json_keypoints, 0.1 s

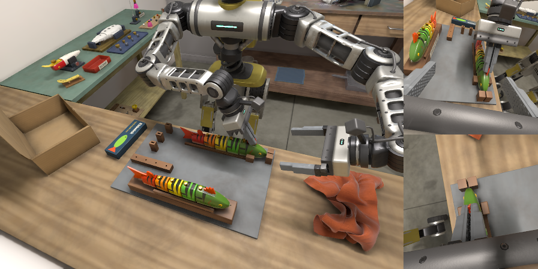R 434 173 84, 1 50 -87, 100 -2 0, 3. L 508 276 165, -12 -92 -38, -99 13 0, 110. Base. Camera 899 217 595, -63 -29 -72, -34 94 -7
{"right": {"points": [432.7, 112.6, 188.3, 422.4, 173.0, 84.4, 445.3, 172.6, 84.4]}, "left": {"points": [521.9, 386.4, 210.3, 443.3, 284.5, 164.9, 572.2, 267.9, 164.9]}, "base": [0.0, 0.0, 0.000]}

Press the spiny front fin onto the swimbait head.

{"right": {"points": [432.6, 112.7, 187.6, 423.8, 172.9, 83.7, 443.8, 172.6, 83.7]}, "left": {"points": [521.9, 386.4, 210.3, 443.4, 284.5, 164.8, 572.3, 268.0, 164.8]}}
